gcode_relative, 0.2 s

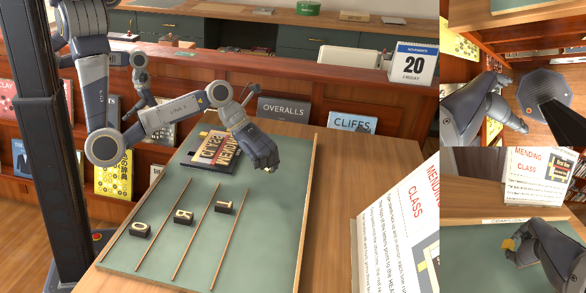R 525 -322 83, 28 18 -94, 55 -83 1, 8, tips 15 32 124, 15 65 125, 7 45 63, -10 42 57, -22 41 51. L 163 126 -9, -52 -22 -82, -84 -4 54, 96, tips 15 12 123, 21 -106 124, 4 -106 125, -13 -107 122, -28 -104 102. Base. Camera 264 -1153 645, 13 85 -51, 99 -14 3

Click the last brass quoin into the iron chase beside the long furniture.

T1 G91 G1 X-0.9 Y-0.1 Z-3.7 A7.1 B-10.4 C5.8 S0.0
